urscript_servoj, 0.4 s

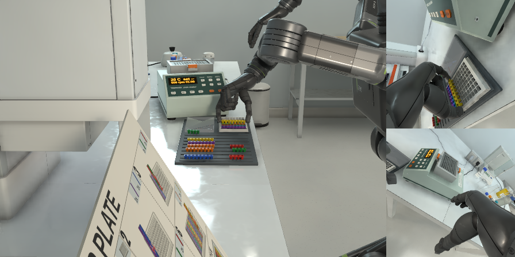R joints 41 131 -7 130 117 -56 31, 344 -344 1059, 0 0 -100, 100 0 0, 96, tips 15 -12 123, 21 106 124, 4 106 125, -13 107 122, -28 104 102. L joints 115 0 -104 98 67 -104 83, 480 -5 886, 2 52 -86, -100 2 -1, 46, tips 15 -5 124, 14 -88 125, 6 -44 69, -10 -41 61, -21 -40 56. Torso joints 185. Base. Camera 538 1297 1280, 5 -95 -31, -100 -4 -1
servoj([0.7234, 2.2859, -0.1294, 2.2752, 2.0500, -0.9776, 0.5377]) # right
rq_move(0) # right
set_thumb([0.015, -0.012, 0.123]) # right
set_index([0.021, 0.106, 0.124]) # right
set_middle([0.004, 0.106, 0.125]) # right
set_ring([-0.013, 0.107, 0.122]) # right
set_little([-0.028, 0.104, 0.102]) # right
servoj([1.9993, 0.0008, -1.8224, 1.7112, 1.1638, -1.8150, 1.4548]) # left
rq_move(133) # left
set_thumb([0.015, -0.005, 0.124]) # left
set_index([0.014, -0.088, 0.125]) # left
set_middle([0.006, -0.044, 0.069]) # left
set_ring([-0.010, -0.041, 0.061]) # left
set_little([-0.021, -0.040, 0.056]) # left
set_torso([0.185])
set_base([0.000, 0.000, 0.0000])

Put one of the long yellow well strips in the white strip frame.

servoj([1.9916, -0.0001, -1.8283, 1.7110, 1.1565, -1.8113, 1.4590]) # left
rq_move(137) # left
set_index([0.014, -0.089, 0.125]) # left
set_base([0.000, 0.000, -0.0002])
